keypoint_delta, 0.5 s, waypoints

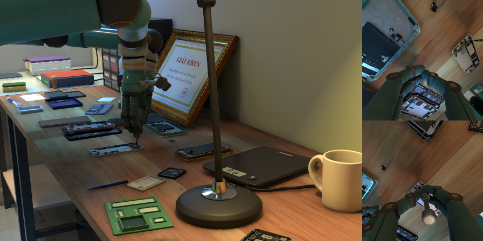R -119 325 1232, 1 100 0, -33 0 -94, 4, tips 0 -10 145, 12 9 146, -12 13 145. L -137 353 1381, -20 95 -23, -34 -29 -90, 0, tips 0 6 145, 12 -4 146, -12 -3 146. Base. Camera 391, -1 25 97, 100 2 0

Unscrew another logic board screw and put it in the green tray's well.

R500504500499499496502499505t500514493i500495498m500483492 L500500500t500498499i500502499m500502500 B500500500
